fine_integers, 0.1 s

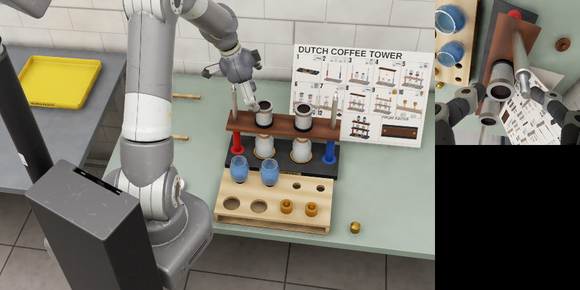R 608 82 264, 19 -24 -95, 80 61 0, 63, tips 0 -45 176, 30 117 164, 0 42 178, -30 114 166. Base. Camera -469 -607 1451, 53 42 -74, 55 -83 -7
60780,8202,26376,12669,25578,-1990,6349,0,-4456,17584,3034,11685,16364,0,4223,17788,-3034,11353,16560,0,0,0

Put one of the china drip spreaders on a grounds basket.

58300,12017,24598,9260,27583,-1106,6483,0,-4487,17589,3034,12343,15816,0,4204,17795,-3034,12329,15817,-24,0,0
